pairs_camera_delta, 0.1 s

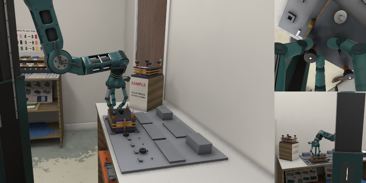R -109 67 1082, -3 97 24, 35 24 -91, 31, tips 0 -24 152, 21 12 152, -21 12 153. Base. Camera 425, 3 -97 -24

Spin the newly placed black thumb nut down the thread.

position x=-12 y=-1 z=+4 rotation rx=+0.0 ry=+0.1 rz=-0.1 grip=-1 thumb thumb_x=+0 thumb_y=+0 thumb_z=+1 index index_x=+0 index_y=+0 index_z=+0 middle middle_x=+0 middle_y=+0 middle_z=+0 | base forward=+0 left=+0 turn_left=+0.0
